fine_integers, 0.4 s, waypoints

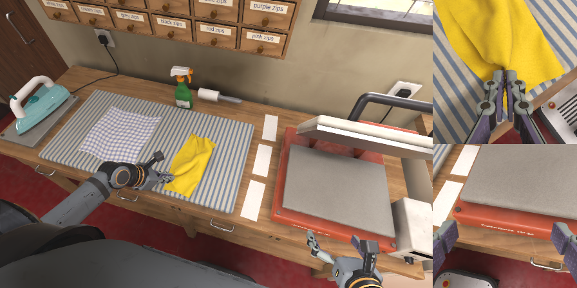R 324 -238 969, 77 17 -61, 19 -98 -4, 106. L 394 279 877, 47 -33 -82, -57 -82 0, 2. Camera 119 21 1589, 54 16 -83, 28 -96 0
32413,-23773,96900,-27085,-2284,-13193,10597,39374,27876,87739,27060,-8540,8492,183

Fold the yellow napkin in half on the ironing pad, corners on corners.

32394,-23778,96910,-27087,-2283,-13197,10597,36268,28823,85708,27910,-6542,8818,0
